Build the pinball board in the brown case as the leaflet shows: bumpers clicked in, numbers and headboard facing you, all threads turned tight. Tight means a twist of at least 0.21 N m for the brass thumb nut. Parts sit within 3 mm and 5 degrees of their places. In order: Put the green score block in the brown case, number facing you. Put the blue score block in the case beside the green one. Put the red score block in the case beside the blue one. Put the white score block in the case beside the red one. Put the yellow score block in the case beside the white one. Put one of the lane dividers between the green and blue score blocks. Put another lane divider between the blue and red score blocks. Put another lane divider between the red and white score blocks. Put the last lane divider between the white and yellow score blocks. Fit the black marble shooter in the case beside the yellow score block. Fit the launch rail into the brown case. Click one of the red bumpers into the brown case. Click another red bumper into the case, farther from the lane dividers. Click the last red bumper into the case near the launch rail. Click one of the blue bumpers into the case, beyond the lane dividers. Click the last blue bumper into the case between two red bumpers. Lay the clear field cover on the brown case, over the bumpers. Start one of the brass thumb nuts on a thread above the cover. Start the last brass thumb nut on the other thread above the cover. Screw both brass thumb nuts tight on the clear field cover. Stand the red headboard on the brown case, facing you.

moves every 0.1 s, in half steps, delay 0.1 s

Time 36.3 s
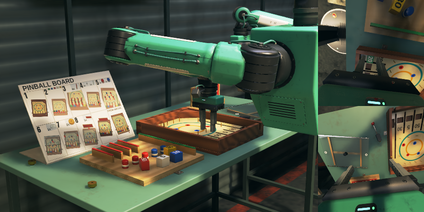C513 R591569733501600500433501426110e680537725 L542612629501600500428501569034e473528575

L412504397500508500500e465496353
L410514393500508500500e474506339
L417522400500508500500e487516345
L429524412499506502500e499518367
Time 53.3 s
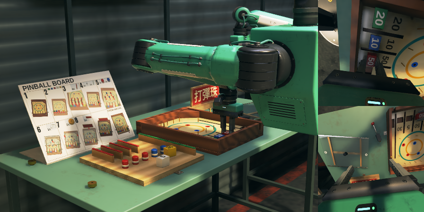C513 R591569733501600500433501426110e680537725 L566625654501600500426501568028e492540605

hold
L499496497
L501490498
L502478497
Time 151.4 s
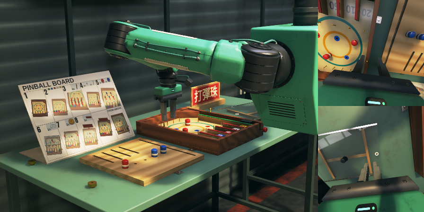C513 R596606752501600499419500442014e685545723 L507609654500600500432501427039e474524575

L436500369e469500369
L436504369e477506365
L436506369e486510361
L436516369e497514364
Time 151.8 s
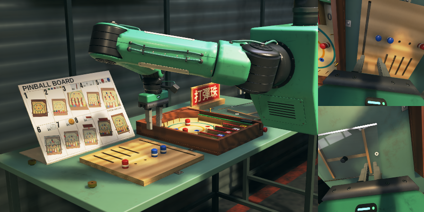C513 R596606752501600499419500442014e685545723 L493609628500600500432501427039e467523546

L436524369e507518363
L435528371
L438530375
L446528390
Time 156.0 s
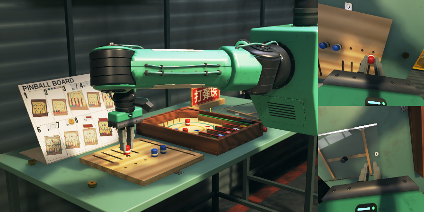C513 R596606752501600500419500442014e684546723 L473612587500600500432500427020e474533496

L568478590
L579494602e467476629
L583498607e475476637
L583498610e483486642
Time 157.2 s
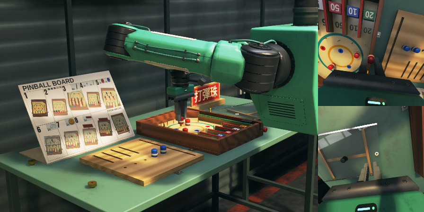C513 R596606752501600500419500442014e685545723 L523608654501600499432500427020e474525574

L580504611e569518617
L580516611e575530612
L580530608e583542607
L569544596e581544592
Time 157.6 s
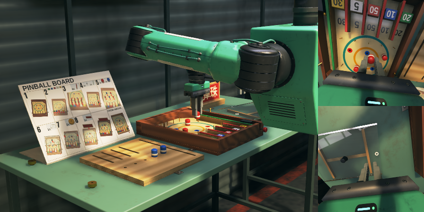C513 R596606752501600500419500442014e684545723 L540610677501600499432500427020e488529599

L555548580
L535536552
L517520525
L502506508
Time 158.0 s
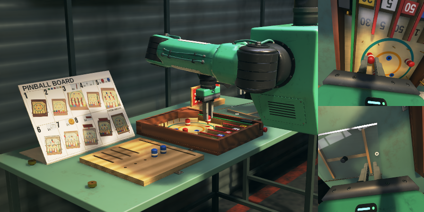C513 R596606752501600499419500442014e684545723 L551619692501600499432500427020e503537615

L499500502
hold
hold
hold
hold
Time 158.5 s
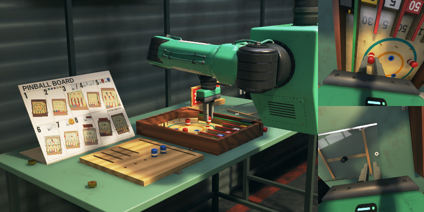C513 R596606752501600499419500442014e684545723 L552620693501600499432500427020e504538616

L498498496
L496498495
hold
hold
hold
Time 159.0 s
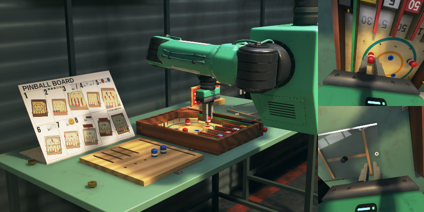C513 R596606752501600499419500442014e684545723 L551620693501600499432500427020e504538616

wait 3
L502500497
L502502497
L502510497
L499518497
L499522497
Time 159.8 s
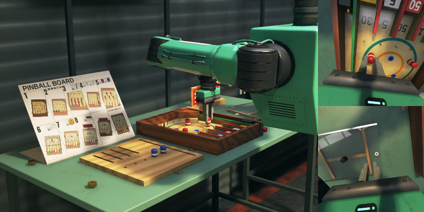C513 R596606752501600499419500442014e684545723 L551621693501600499432500427020e504539616

L499522497
L499516497
L499516497
hold
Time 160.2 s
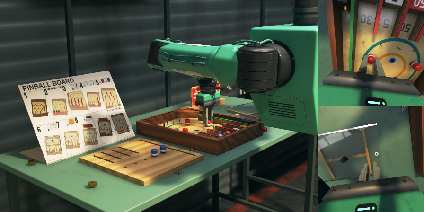C513 R596606752501600500419500442014e684545723 L551624693501600499432500427020e504541616

hold
L499510497
L499504497
L499498497
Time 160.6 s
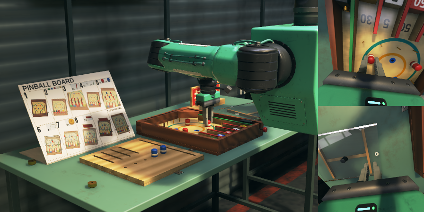C513 R596606752501600500419500442014e684545723 L551624693501600500432500427020e504541616

L501492496e503490502
Le503490502
hold
hold
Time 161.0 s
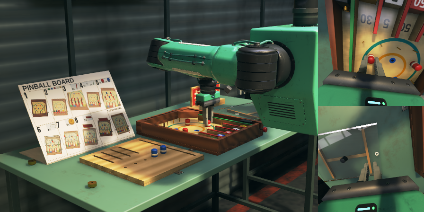C513 R596606752501600499419500442014e684546723 L551624693501600500432500427020e504540616

hold
L499492497500500500512
hold
hold
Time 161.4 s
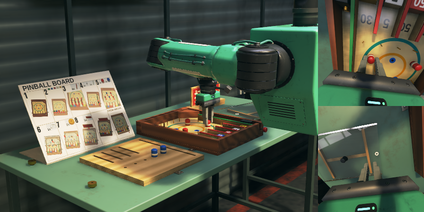C513 R596606752501600499419500442014e685546723 L551623693501600500432501427032e504540616

L501498496
L501498498
L501492498
L501482496
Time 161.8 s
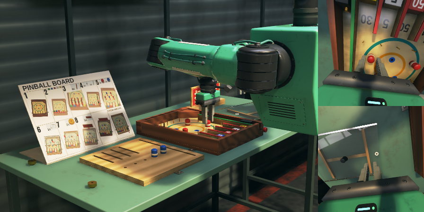C513 R596606752501600499419500442014e684546723 L551623693501600500432500427032e504539616

L497464491
L491450485
L478458464
L464478438
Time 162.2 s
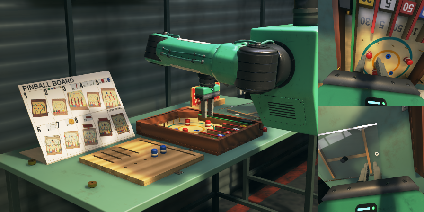C513 R596606752501600499419500442014e684546723 L550615691501600500432501427032e502536614

L446490411e435480435
L434496394e425478417
L429498386e424480404
L427498385e429488398
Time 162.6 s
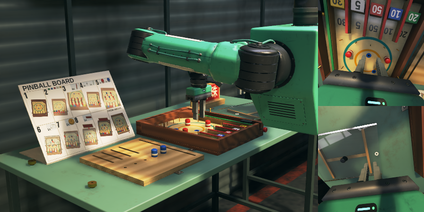C513 R596606752501600499419500442014e684545723 L538614673501600500432501427032e489531601

L428500383e435490392
L427500382e442492388
L427500382e450494383
L426502384e458496379
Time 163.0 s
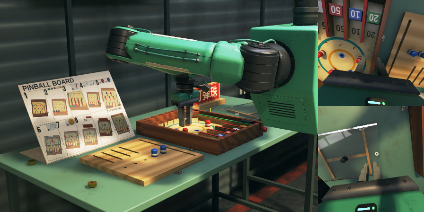C513 R596606752501600499419500442014e685545723 L523614649501600500432501427032e475528578

L427508385e466498374
L430514389
L442518407
L455518427
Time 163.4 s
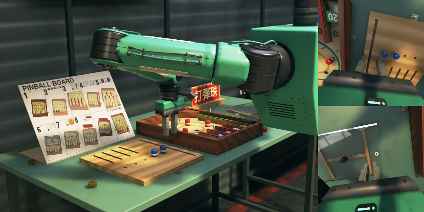C513 R596606752501600499419500442014e685546723 L508616626501600500432501427032e467527551

L473514454
L487506477
L496502492
hold
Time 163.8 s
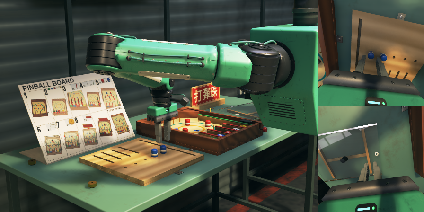C513 R596606752501600500419500442014e685546723 L502618618501600500432500427032e466530538

hold
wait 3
L503498499
hold
hold
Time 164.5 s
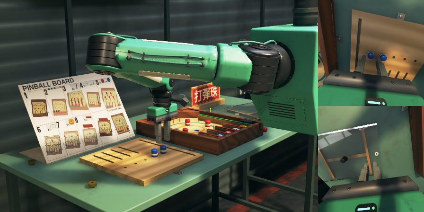C513 R596606752501600500419500442014e684546723 L502618618500600500432500427032e466530538

hold
L501506496
L501514496
L502526497
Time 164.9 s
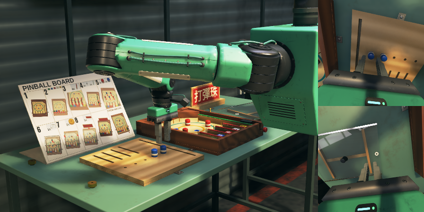C513 R596606752501600500419500442014e684546723 L503619618500600500432500427032e466530538

L501532498e498512511
L499526497
L498514499
L499506497
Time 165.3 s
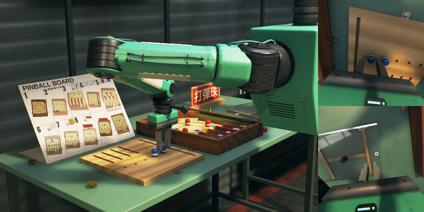C513 R596606752501600499419500442014e684545723 L503625618500600500432500427032e466532540

hold
hold
L501498498500500500468
hold
hold
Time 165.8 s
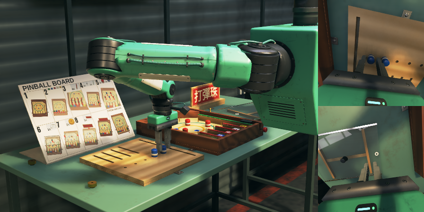C513 R596606752501600500419500442014e684545723 L503626618500600500432500427032e465533540

hold
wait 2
L499490497
L499480497
L501462498
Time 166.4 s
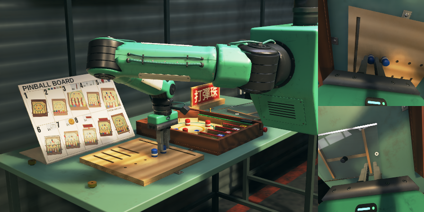C513 R596606752501600499419500442014e684545723 L503625618500600499432500427020e465533540

L502446504
L506434520
L510432543e506464535
L518450574e509470573
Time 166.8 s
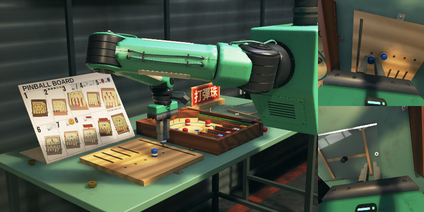C513 R596606752501600500419500442014e685545723 L503615620500600500432500427020e466528539

L522472601e514486603
L526490617e520502619
L527496626e528506621
L529500627e537510622
